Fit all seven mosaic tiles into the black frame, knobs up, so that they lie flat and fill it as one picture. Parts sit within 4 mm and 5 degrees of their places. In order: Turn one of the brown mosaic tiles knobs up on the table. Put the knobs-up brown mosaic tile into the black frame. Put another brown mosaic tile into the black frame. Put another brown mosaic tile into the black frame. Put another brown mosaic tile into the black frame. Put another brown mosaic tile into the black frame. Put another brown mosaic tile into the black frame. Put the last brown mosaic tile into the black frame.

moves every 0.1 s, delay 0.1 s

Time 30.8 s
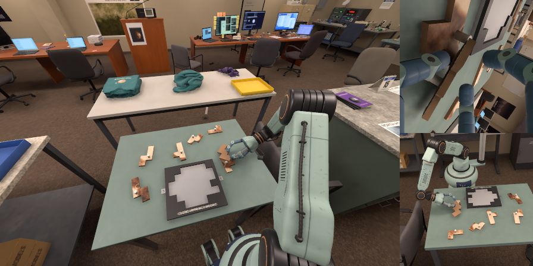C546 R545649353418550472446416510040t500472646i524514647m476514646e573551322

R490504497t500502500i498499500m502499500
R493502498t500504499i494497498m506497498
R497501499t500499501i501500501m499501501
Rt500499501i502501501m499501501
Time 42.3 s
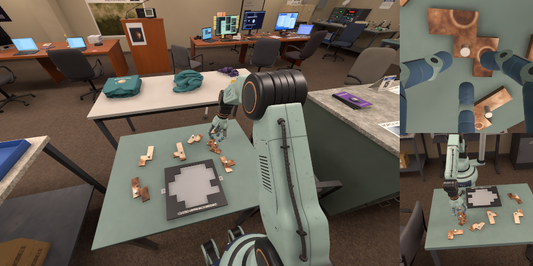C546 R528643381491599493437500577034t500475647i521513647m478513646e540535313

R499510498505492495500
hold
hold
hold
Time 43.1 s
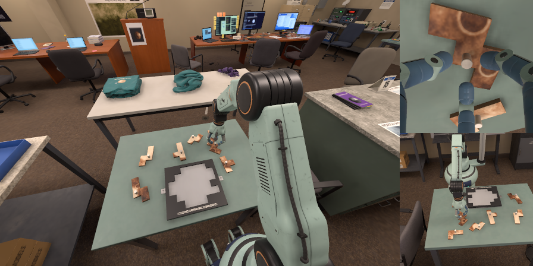C546 R527651380499600500427499569034t500475647i521513647m478513646e537535313

R500506500t500505499i494496498m506496498
R500502500t500499501i502501501m498501501
Ri502501501m499501501
Rt500504500i498499501m502499501
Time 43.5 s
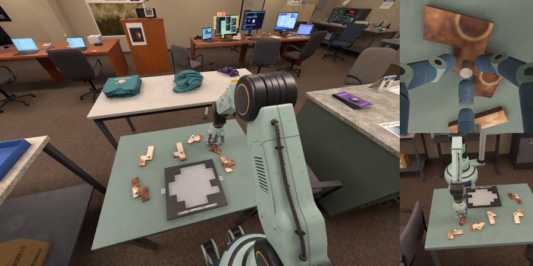C546 R527654380499600500427499569024t500479646i517510645m482510645e537537314

Rt500505500
Rt500505500i496498500m504498500
Rt500504500i496498500m504498500
Rt500505500i496498500m504498500
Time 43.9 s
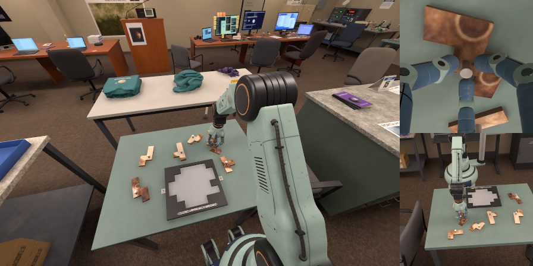C546 R527655380499600500427499569020t500483646i515509646m484509646e537537314

Rt500505500i496498500m504498500
Rt500504500i496497500m504497500
Rt500501500i496497500m504497500
Rt500504498i495497497m505497497
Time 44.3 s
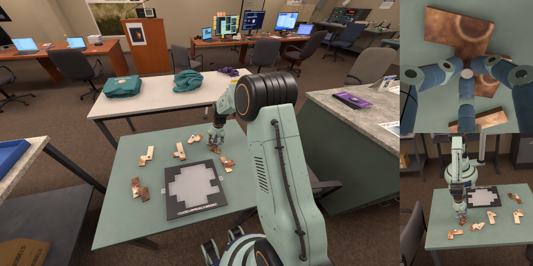C546 R527654380499600500427499569011t500488647i512507647m488508647e537537314

Rt500511494i486492491m514492491
Rt500518489i478488484m521488484
Rt500518489i478488483m522488484
R500498500i478488484m521488485
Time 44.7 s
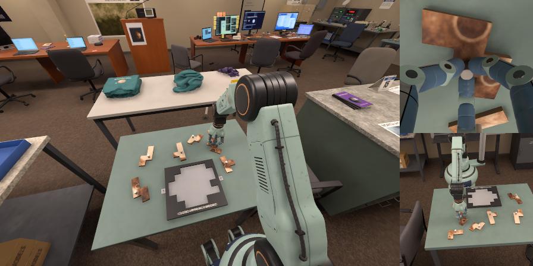C546 R527655380499600500427499569006t500489646i510505646m490506645e537537314

R500493500i479489485
R500486500
R500478500
R500474500
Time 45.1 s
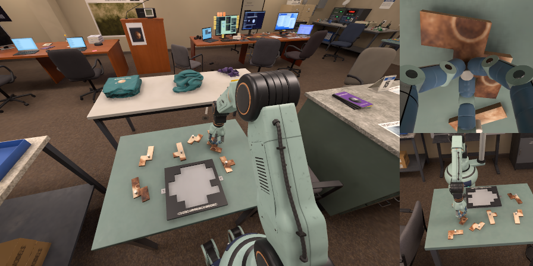C546 R527652380499600500427499569006t500490645i510505645m490506645e537535313

R500483500
R500494500
hold
hold
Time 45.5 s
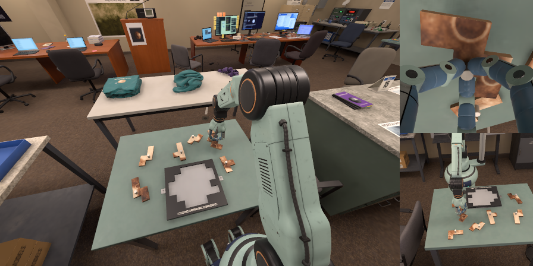C546 R527644380499600500427499569006t500490645i510505645m490506645e537532310

R494496490500510500500
R488491479500522500500
R483489470500529500500i478489485m520487486
R480491467499531500500
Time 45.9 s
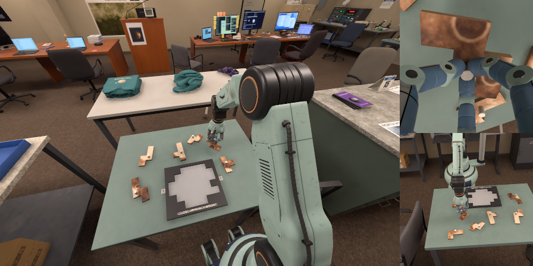C546 R525643376499600500439499579006t500490645i510505645m490506645e536529306

R479495466499532500500
R479498465499533500500
R480499464499534500500
R480499465500534500500
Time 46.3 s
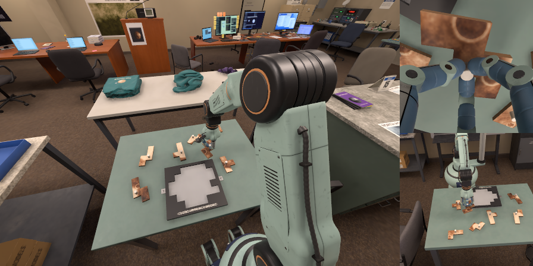C546 R516640361500600501482499598006t500490645i510505645m490506645e534522297

R479499465500533501500
R479499465499534501500
R480500465499534500500
R479500464499534500500
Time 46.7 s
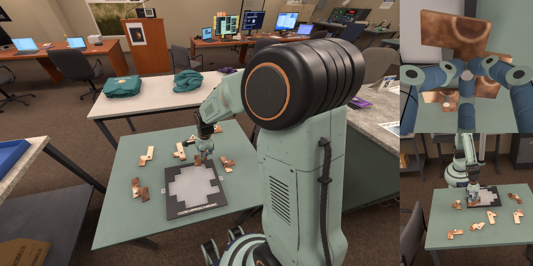C546 R507640346500600501532499595006t500490645i510505645m490506645e532518288

R479499465500533501500
R480499465500533501500
R479500464499534500500
R479500465499534500500
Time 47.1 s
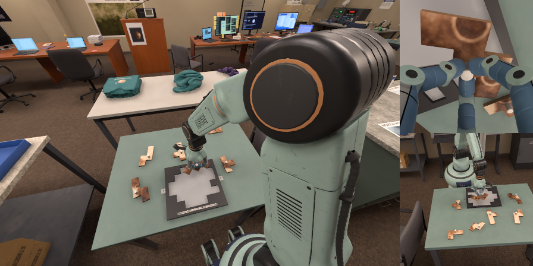C546 R498640331501600502573498568006t500490645i510505645m490506645e530514281

R479500465500534501500
R479500464500534501500
R480500464499534500500
R480502466499532500500
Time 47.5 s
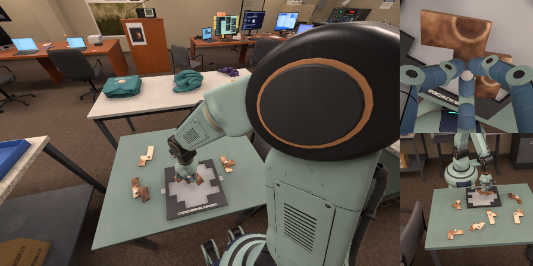C546 R489640316502600502597498524006t500490645i510505645m490506645e529513275

R482511470500524500500
R486519476500515501500
R492522487499507501500
R497520495
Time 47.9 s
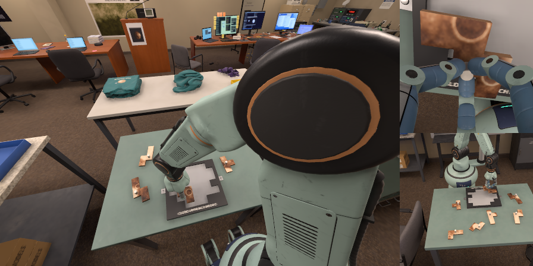C546 R481645303502600502599498488006t500490645i510505645m490506645e524513274

R500512499i478490485m520486485
hold
hold
hold
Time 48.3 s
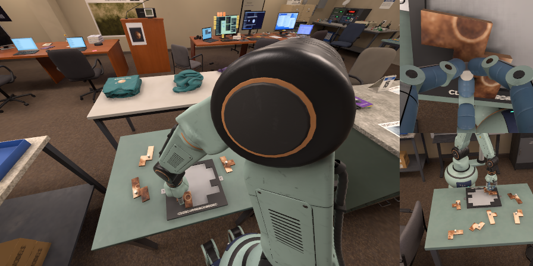C546 R480650302502600501599498487006t500490645i509505645m490506645e520516276

hold
R500500502500499499500
R500501502500498498500
R500502502
R500503501
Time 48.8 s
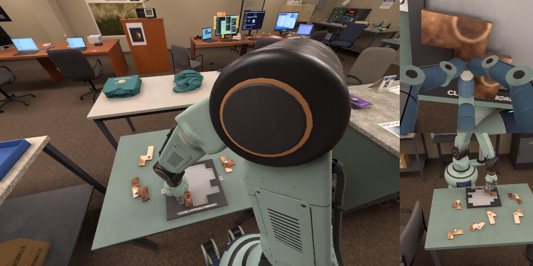C546 R480650302503600501599497488006t500490645i509505645m490506645e520516277

R500504500
R500505500
R500506500
R500506500
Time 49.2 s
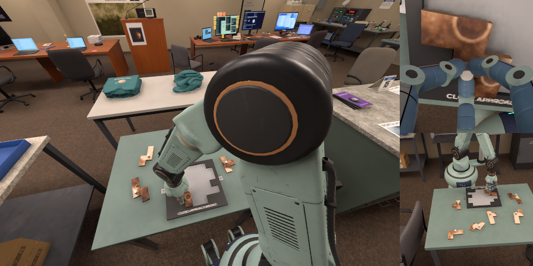C546 R480652303503600501599497488006t500490645i509505645m490506645e518517278

R500504500
R500502500
hold
hold
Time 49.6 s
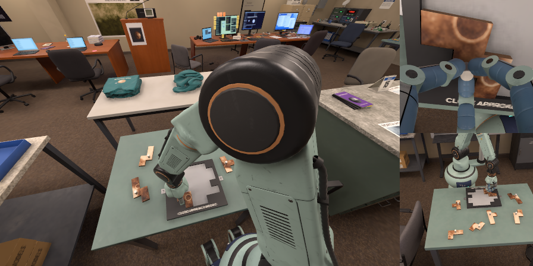C546 R480654303503600501599497488006t500490645i509505645m490506645e517518279

R500500500
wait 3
Rt500511494i485493491m514491491
Rt500503499i496498498m504498498
Rt500498500i501501500m499501500
Rt500497500i503502500m497501500
Rt500496500i503502500m497502500
Rt500497500
Rt500497500i503501500
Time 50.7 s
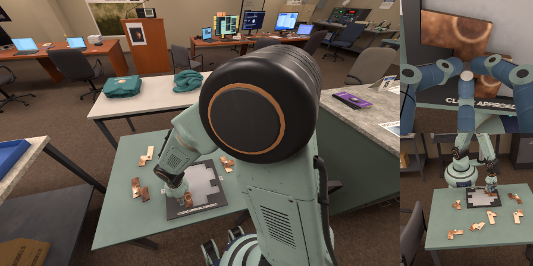C546 R480654303503600501599497488013t500486646i512507646m487508646e517518278

Rt500497500i503501500m498501500
Rt500497501i502501501m498501501
Ri502501501
Ri501501501
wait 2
R500486500t500494500i506504500m495503500
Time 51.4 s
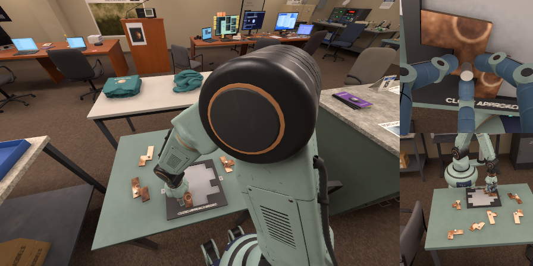C546 R480654303503600501599497488021t500482647i516509647m484510647e517518278

R498473502
R488472513500498500500t500495500
R476479525499496500500i502501500
R467490535499495500500
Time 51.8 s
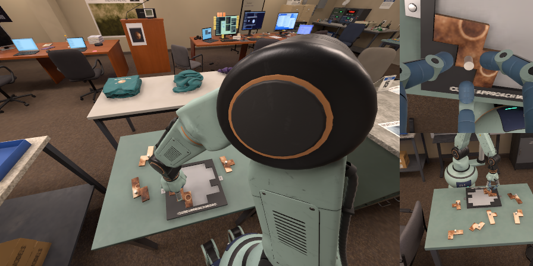C546 R476644307503600501599497490033t500476647i522513647m479512647e521515276

R464499539500494501500m499500500
R462503540500494501500
R462504541500495501500
R462504541501495501500
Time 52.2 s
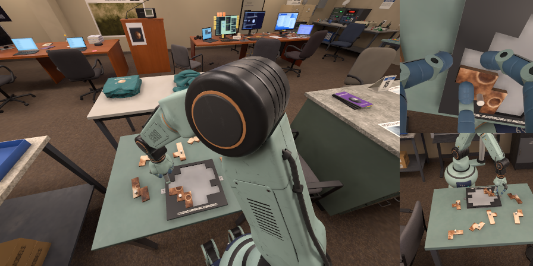C546 R461643323503600499600497499034t500475647i522513647m478512647e513522283

R462504541501494501500
R462504541501494501500
R462504541500495502500
R463505539500495502500
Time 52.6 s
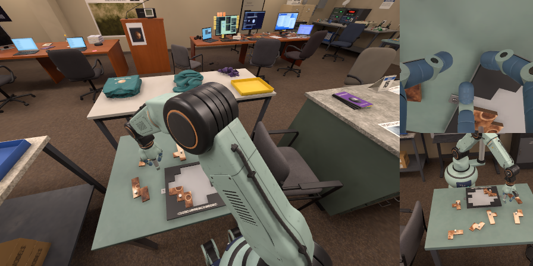C546 R445644341502600500600498507034t500475647i522513647m478512647e502534293

R466507536501495501500
R471508531501496501500
R478508524501497501500
R488506514501498501500
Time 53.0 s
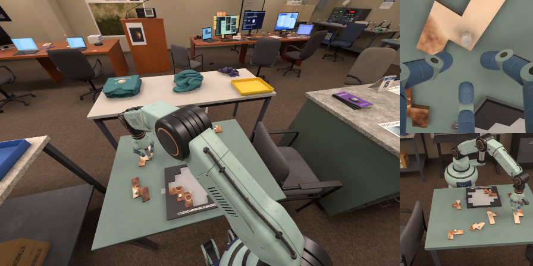C546 R432647356501600499599499513034t500475647i522513647m478512647e493552302

R496502504
hold
hold
R500509502
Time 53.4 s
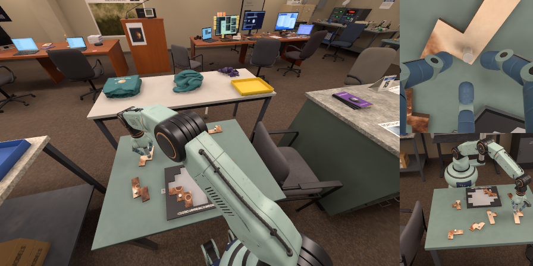C546 R430648358500600500599500514034t500475647i522513647m478512647e490557304

R500516503t500501500i499499500m501500500
R500516502t500505499i494497498m506497498
R500510501t500501500i499500500m501500500
R500506500t500505498i493496497m507496497
